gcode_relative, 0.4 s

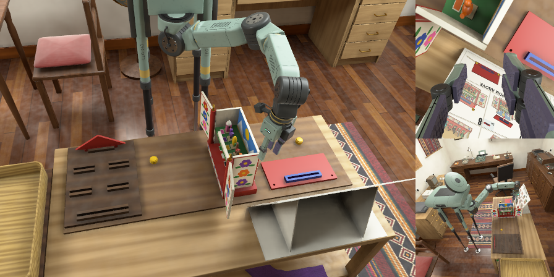R 787 220 983, -6 -5 -100, -54 84 0, 41. Base. Camera 1439 -100 1782, -66 14 -74, 15 99 5

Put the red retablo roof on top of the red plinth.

G91 G1 X-22.3 Y93.8 Z-53.8 A1.5 B-2.0 C31.9 S41.6
